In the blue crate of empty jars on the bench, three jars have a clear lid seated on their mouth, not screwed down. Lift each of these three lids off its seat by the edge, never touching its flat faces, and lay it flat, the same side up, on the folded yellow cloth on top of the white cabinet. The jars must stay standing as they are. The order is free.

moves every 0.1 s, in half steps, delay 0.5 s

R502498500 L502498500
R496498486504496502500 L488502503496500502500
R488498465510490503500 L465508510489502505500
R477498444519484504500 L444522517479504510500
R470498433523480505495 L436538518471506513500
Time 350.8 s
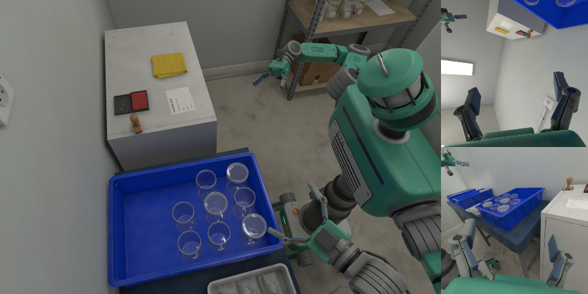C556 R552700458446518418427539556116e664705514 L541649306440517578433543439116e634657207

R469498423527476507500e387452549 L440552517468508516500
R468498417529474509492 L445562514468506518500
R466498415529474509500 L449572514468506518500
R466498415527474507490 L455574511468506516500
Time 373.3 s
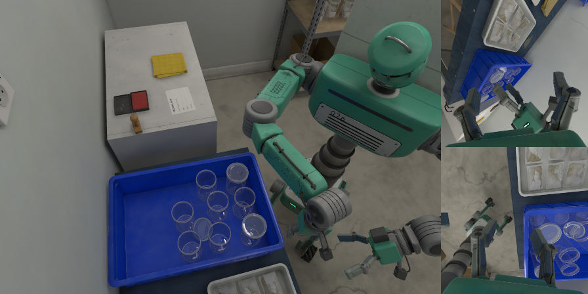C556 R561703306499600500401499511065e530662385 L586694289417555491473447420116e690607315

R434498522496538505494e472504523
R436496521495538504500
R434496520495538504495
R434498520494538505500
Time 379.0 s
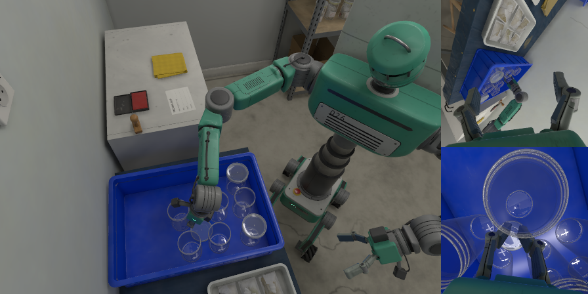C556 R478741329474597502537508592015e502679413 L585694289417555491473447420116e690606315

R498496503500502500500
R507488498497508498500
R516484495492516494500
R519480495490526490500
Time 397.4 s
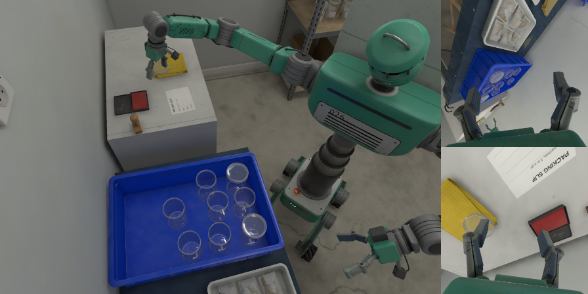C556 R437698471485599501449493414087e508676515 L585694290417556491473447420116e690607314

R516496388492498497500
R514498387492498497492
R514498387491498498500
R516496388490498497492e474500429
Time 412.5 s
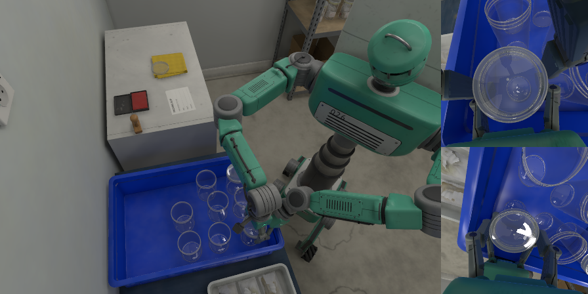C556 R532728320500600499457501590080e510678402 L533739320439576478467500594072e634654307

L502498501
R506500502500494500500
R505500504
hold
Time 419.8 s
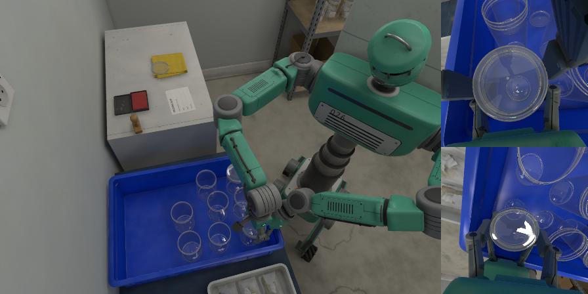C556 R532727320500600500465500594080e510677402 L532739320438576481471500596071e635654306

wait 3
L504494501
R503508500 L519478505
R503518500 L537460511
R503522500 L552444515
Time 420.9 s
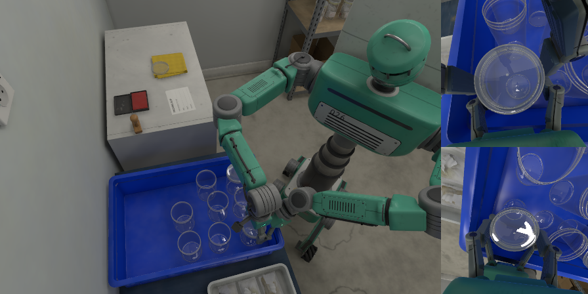C556 R532727320500600500465500594080e510677402 L536735322438576481471500596083e638650305

R503520500500406500500e501512498 L546422513e550446501
R502520501500406500500e501512498 L532420507e544448509
R502520501500408500500e501510498 L522426504e537454511
R502520501502406501500e501510498 L515438504e528466509
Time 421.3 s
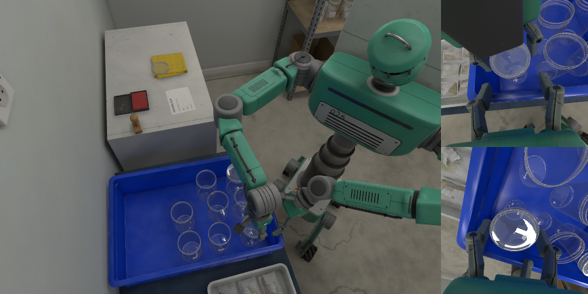C556 R532727320500600500445500584080e510678402 L549722326437576481471500596083e648638303

R502520501502408501500e502512497 L510450503
R502522501502430501500 L506472502
R502520501502458501500 L503488500
R502512501502478501500
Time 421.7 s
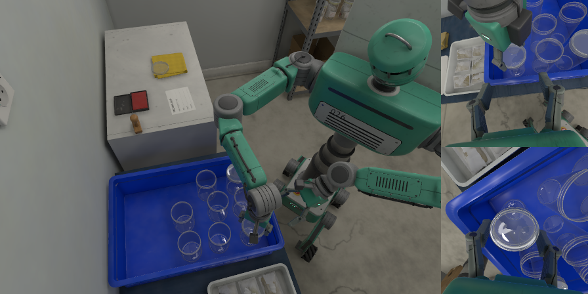C556 R532727320500600499408500540080e510677402 L556708328437576481471500596083e656630303

R502500501
R502496501
hold
R503496502
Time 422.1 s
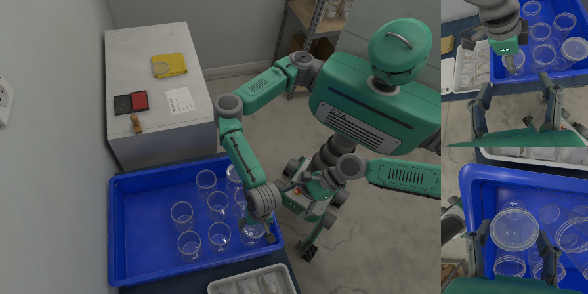C556 R532727320500600499401500485080e510677402 L558700328438576481471500596083e661623305

hold
hold
hold
hold
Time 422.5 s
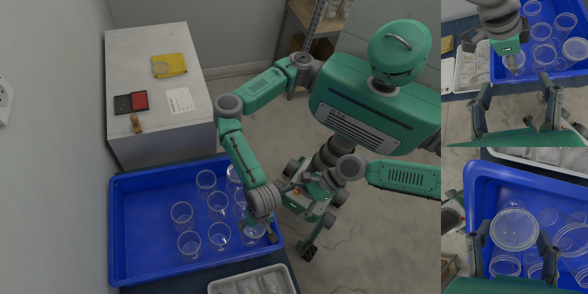C556 R532727320500600500402500479080e510676402 L558700328438576481471500596083e661623305

R500498503 L504498501
hold
L503496500
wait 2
R502498501500500500510
R502498501500500500508
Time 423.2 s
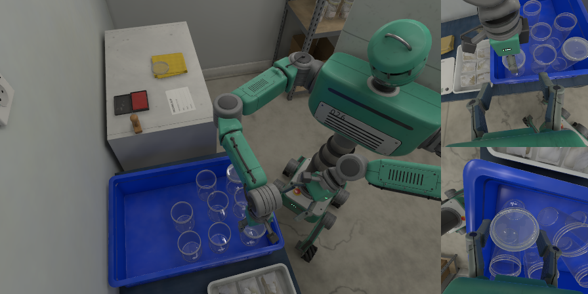C556 R532727320500600500402500479080e510676402 L558700328438576481471500596083e662623305

hold
hold
R502496501
hold
R502496501500518500500
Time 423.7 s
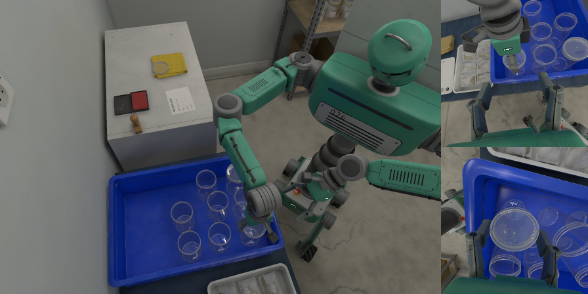C556 R532727320500600500402500479080e509676402 L558700328438576481471500596083e662623305

R502498501500558500500e502508497
R502496501500594500500
R502498501500608500500e502506497
R502496501500610500500
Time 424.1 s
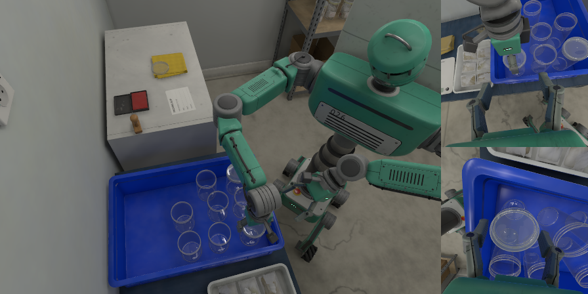C556 R532727320500600500402500479088e509676402 L558700328438576481471500596083e662623305

R503498502500610500500e501506496
R502496501500610500500
R502498501500612500500e501506496
R502496501500612500500e503508500
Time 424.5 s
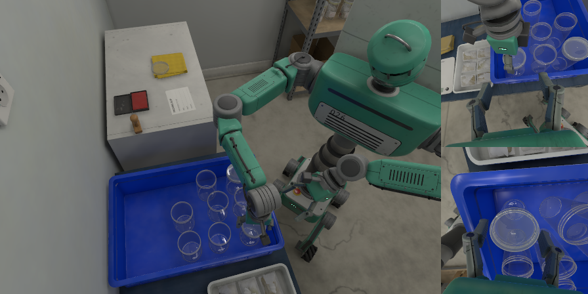C556 R531727320500600500401500517088e509677402 L558700328438576481471500596083e662623305

R503498502500610500500
R502496501500610500500e502502497
R502496501500610500500e505506496
R502498501500612500500
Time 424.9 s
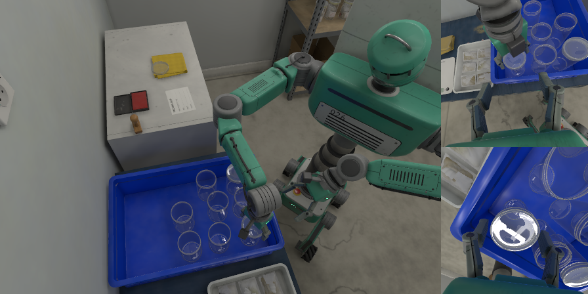C556 R531727320500600500453500588088e509677402 L558700328438576481471500596083e662623305

R502496501500610500500e503504500
R502496501500610500500
R502496501500610500500e504506495
R503496500500594500500
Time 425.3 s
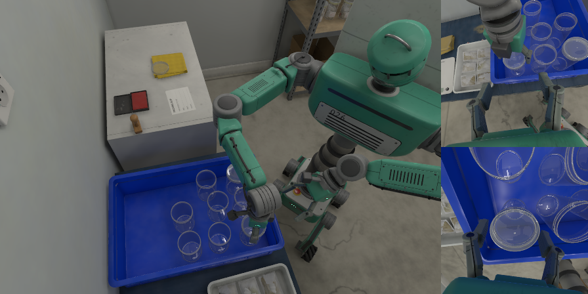C556 R531727320500600500522500598088e509677402 L558700328438576481471500596083e662623305

R503498502500552500500
hold
R502496501500502500500
R502496501500500500482
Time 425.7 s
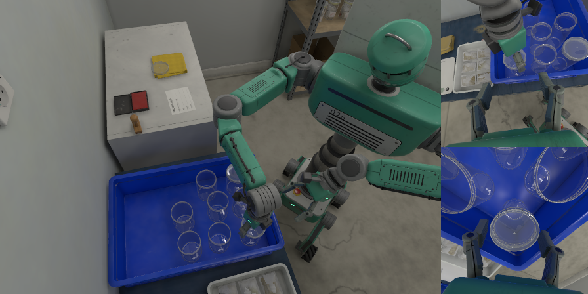C556 R531727320500600500586500551088e509677402 L558700328438576481471500596083e662623305

hold
hold
hold
hold
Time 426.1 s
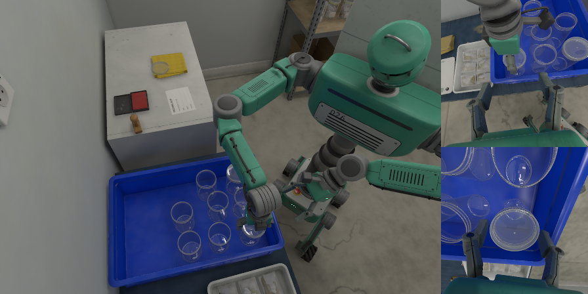C556 R531727320500600500599500510088e509677402 L558700328438576481471500596083e662623305

hold
R502502501
R502514501e502518497 Le497502498
R502522501500498500500
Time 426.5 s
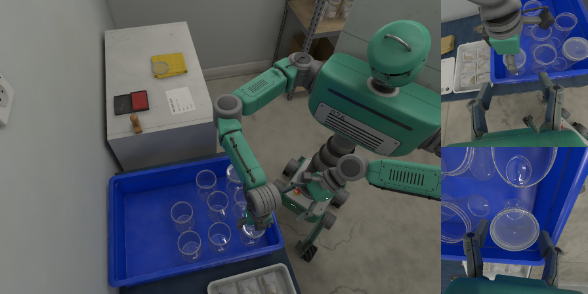C556 R531727320500600500599500510081e510677402 L558700328438576481471500596083e662624305

R502524501500492500500
R502524501500488500500
hold
hold
R502524501502456501500
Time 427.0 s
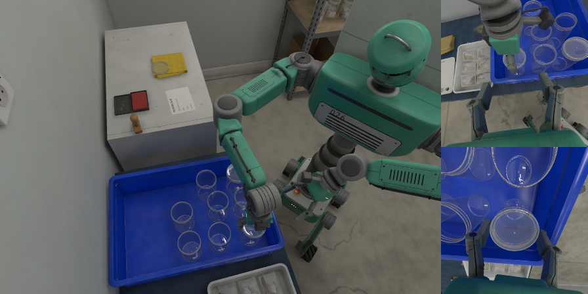C556 R531727320500600500599500510080e510678402 L558699328438576481471500596083e662623305

R502524501502412501500e502510497
R502524501502392501500e502514497
R502524501502392501500e502512497
R502524501500392503500e501510498
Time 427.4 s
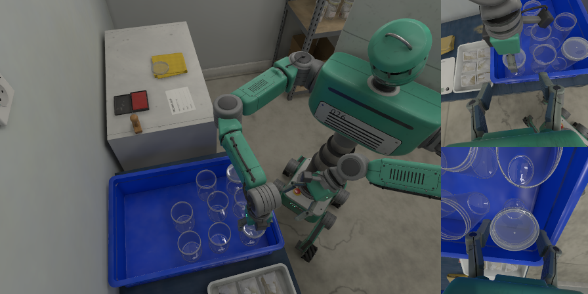C556 R531727320500600499599500515080e509678402 L558699328438576481471500596083e662623305

R502524501500392503500e501510498
R502524501500392503500e502514497 L501500498
R502524501500392503500e501512498
R502524501499392502500e499512502
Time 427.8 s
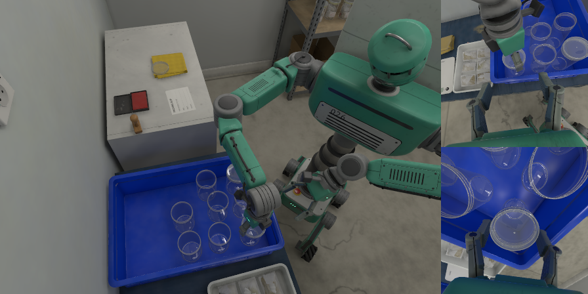C556 R531727320500600499579500561080e510678402 L558700328438576481471500596083e662624305

R502524501500392500500e500512500
R502524501500392500500e500514500
R502524501500392500500e499508502
R502524501500392500500e500510500
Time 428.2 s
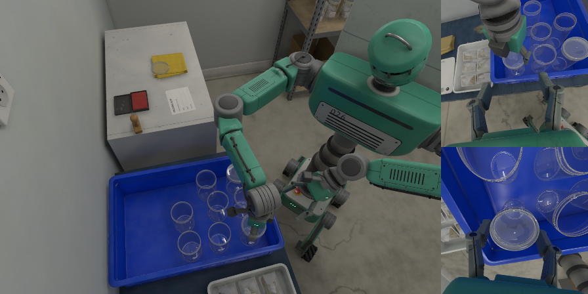C556 R531727320500600500504500600080e510677402 L558699328438576481471500596083e662623305

R502524501500392500500e500516500
R502524501502392501500e501514498
R500524503502396501500e501512498
R500524503502424501500
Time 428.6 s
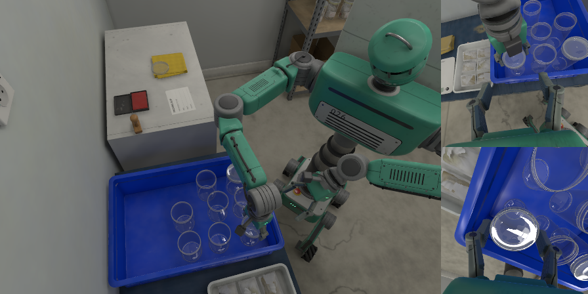C556 R531726320500600500441500581080e510677402 L558700328438576481471500596083e662624305

R500520503502458501500
R500504503502482501500
R500482503
R500442503502504501500e506478492
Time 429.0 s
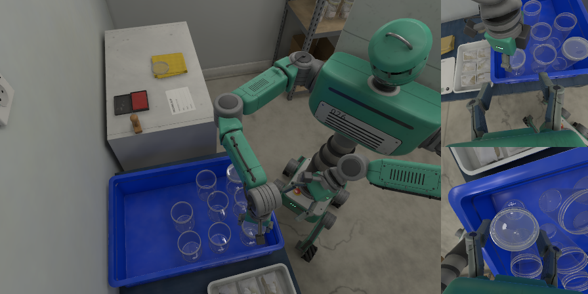C556 R532726320500600499401500516080e510677402 L558700328438576481471500596083e662624305

R505404504500510500500
R505392504500514500500
R503398502502514501500e516450489
R502422501500514500500
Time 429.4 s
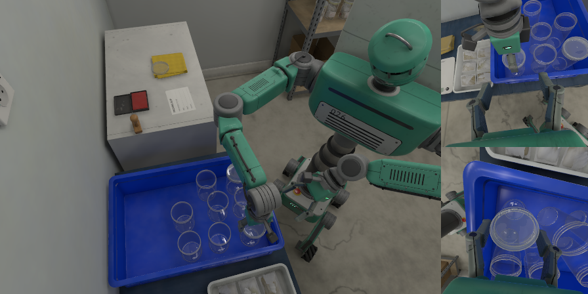C556 R532726320500600499402500480080e509676402 L558700328438576481471500596083e662624305

R502448501500512500500
R500474503e507478498
hold
R502498501
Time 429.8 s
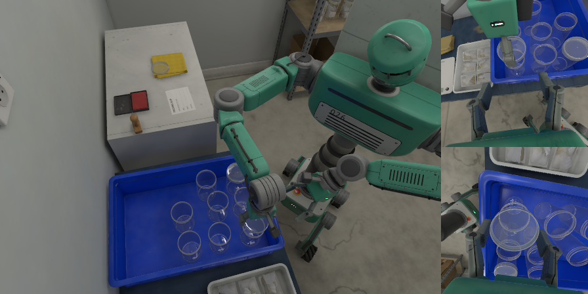C556 R531710320500600500401500485080e510668402 L558700328438576481471500596083e662623305

hold
hold
hold
B498496495
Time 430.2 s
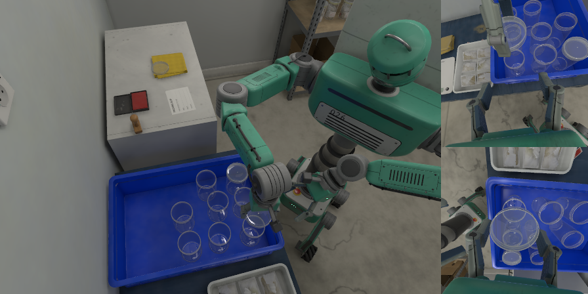C556 R531699320500600500400500493080e512660401 L558700328438576481471500596083e662623305

R502496501500502500500 B491486482
B481473466
R494496515 B473463453
B471458447
B474462452
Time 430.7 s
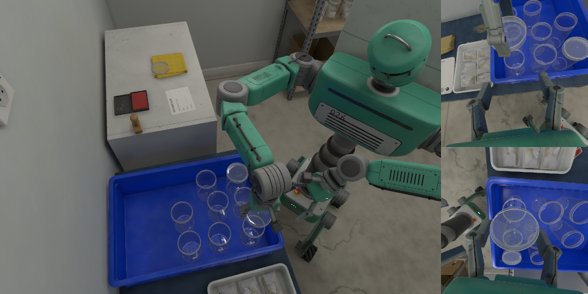C556 R531699320500600500400500493080e512660401 L558700328438576482471500596083e662623305

B481474465
B491489483
hold
hold
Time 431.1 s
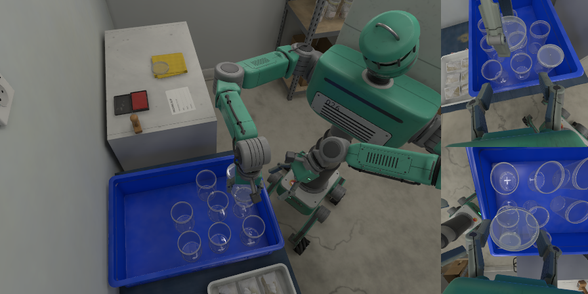C556 R515699352500600500400500507080e505661437 L543700356436576490484500599083e641623321

hold
hold
hold
hold
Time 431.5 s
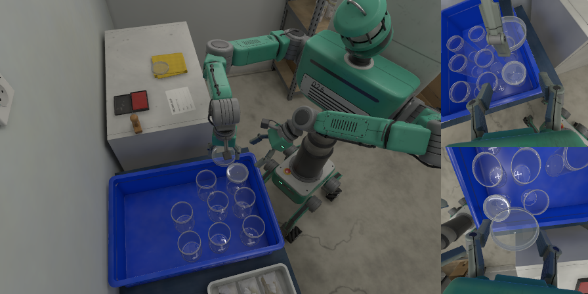C556 R506699372501600498401501514080e504661453 L534700374436576493490501600083e633623329

hold
hold
hold
hold
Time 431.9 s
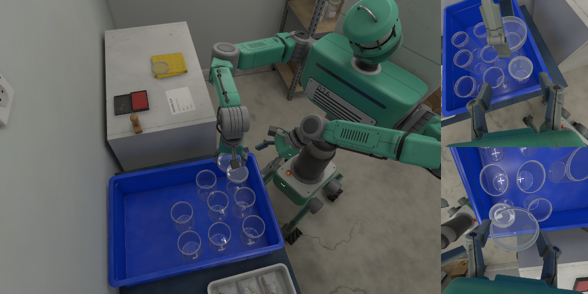C556 R510698367499600501401499513080e506660450 L538700369435576494490499599083e635623327

R495496520500508500500 B500500500
R484496546500518500500
R473496567500528500500
R467498578500536500500
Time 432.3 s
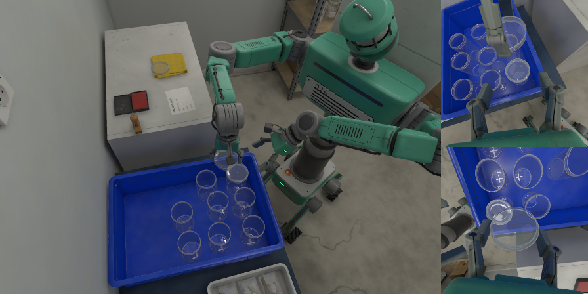C556 R508699369500600500401500513080e505660452 L536700371435576494490500600083e633623328

R465498583500538500500 L501498503
R464496585501538498500
R464496585501538498500
R464496585500538500500
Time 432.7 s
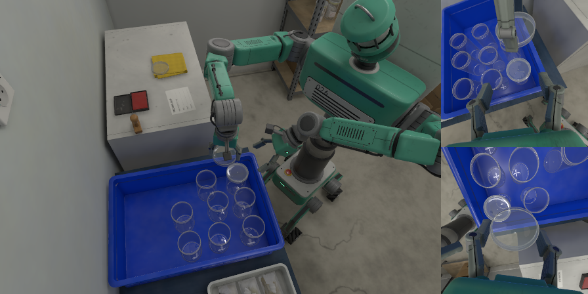C556 R506699374500600500402500522080e502660456 L536700370435576494490500599083e633623328

R466496584502538501500
R466496584502538501500
R466496584502538501500e495510576
R466496586501538498500e498514575
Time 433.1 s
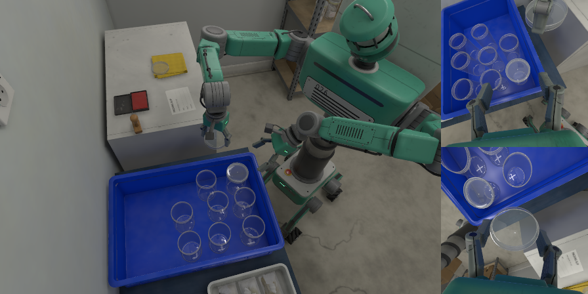C556 R498699392500600499412500548080e496659474 L536700371435576494490500600083e633623328

R466496584501538498500e501512572
R465496583500538500500e506508572
R465496583502538501500e509512572
R466496584502536501500
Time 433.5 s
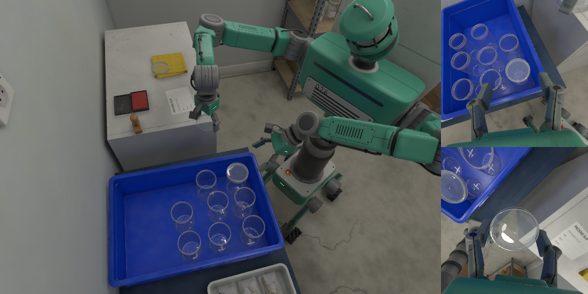C556 R490699410499600499429500571080e494658492 L536700371435576494490500600083e633623328

R466496584502536501500
R464494585500538500500
R466496586500538500500
R466496586502538501500
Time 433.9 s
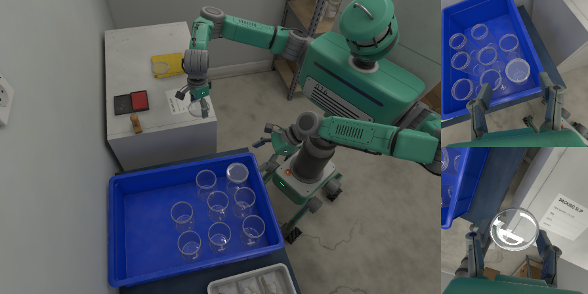C556 R481699431500600499456501590080e495662513 L536700371435576494490500600083e633623328

R466496584502538501500e518520549
R465494583500538500500
R465496583500538500500
R464496585502538501500
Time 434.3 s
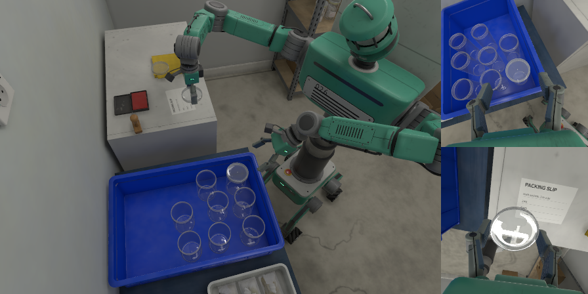C556 R474699447500600499478501598080e497663524 L536700371435576494490500600083e633623328

R466496586502538501500
R466496584502538501500
R466496584500538500500
R466496584500538500500
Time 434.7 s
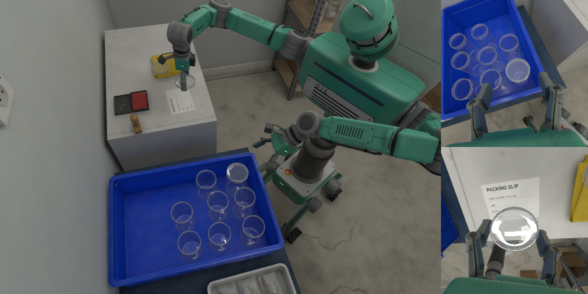C556 R466699465500600499506501600080e502666537 L536700371435576494490500600083e633623328

R466496586502538501500
R464498585502538501500
R465502583502538501500
R466506584501538503500
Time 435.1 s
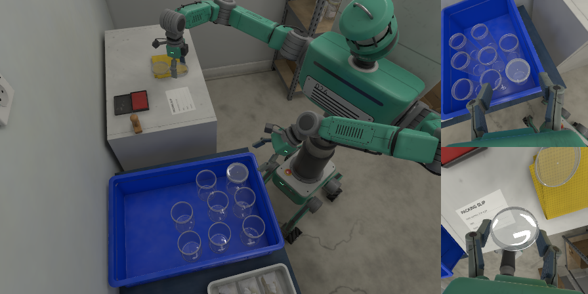C556 R458699483500600500534500594080e507668546 L536700371435576494490500600083e633623328

R468510580501538503500
R471516575500538500500
R475522563500538500500
R480530548502536501500
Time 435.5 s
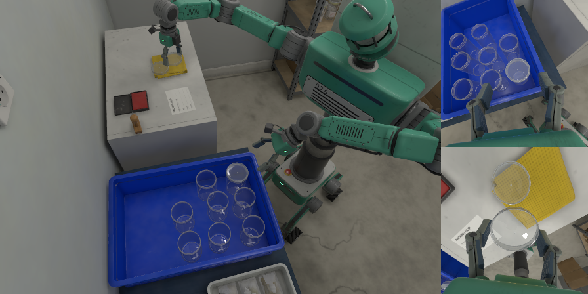C556 R449699501500600500559500581080e511671552 L536700371435576494490500599083e634623328

R489532530502532501500
R496530516501526503500
R502516505499514502500
R502504501500504500500
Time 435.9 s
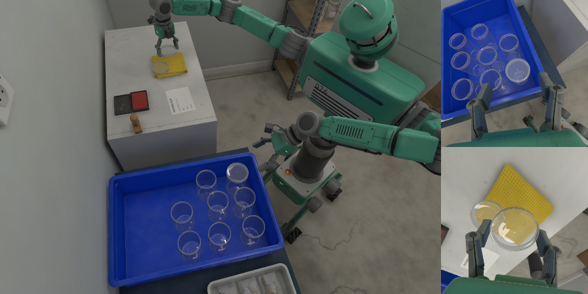C556 R442703518500600499580500561080e514672556 L536700371435576494490500599083e634623328

R503496499
hold
hold
hold
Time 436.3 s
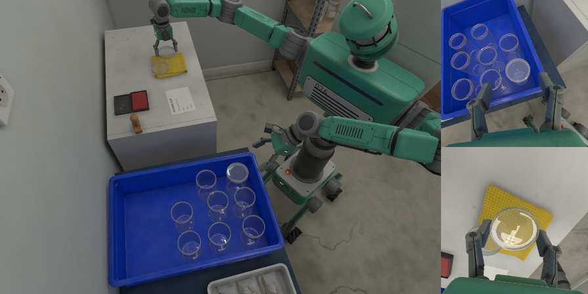C556 R440710524500600500591500542080e516674558 L536700371435576494490500599083e634623328

R504494497
hold
hold
hold
R503506504
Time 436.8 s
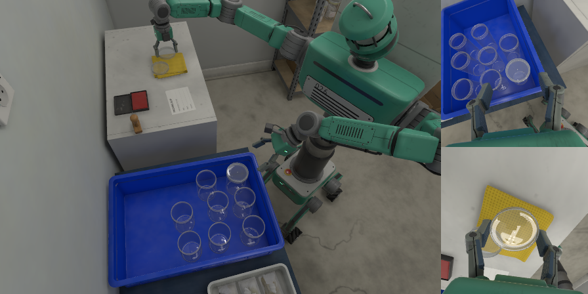C556 R439710524500600500591500542080e516674557 L536700371435576494490500599083e634623328

R504518506
R504522506
R504518502
R503512499
R503508499500500500510
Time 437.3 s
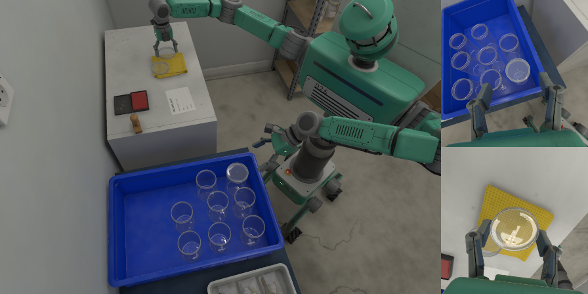C556 R439710524500600500591500542080e516674557 L536700371435576494490500599083e634623328

R504504500500500500507
hold
hold
hold
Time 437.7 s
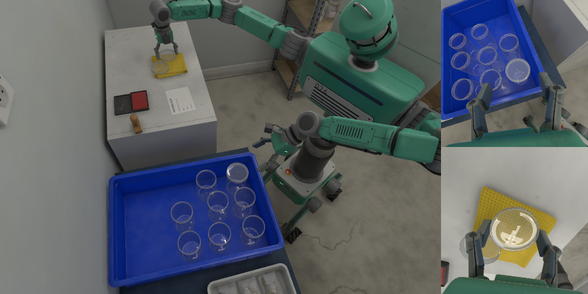C556 R439715525500600500591500542080e516675558 L536700371435576494490500599083e634623328

hold
hold
hold
R504468497502498505500 L508508502
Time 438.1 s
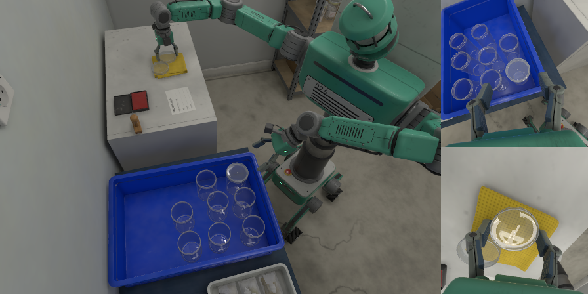C556 R440716525500600500591500542087e517675558 L536700371435576494490500599083e634623328

R506440492501496512500 L513520502500502500500
R520426465503492517500 L515526501
R532430438503490520500 L517526502500502500500
R541446415504490522500 L517528502500504500500
R545464406503488521500 L515528501
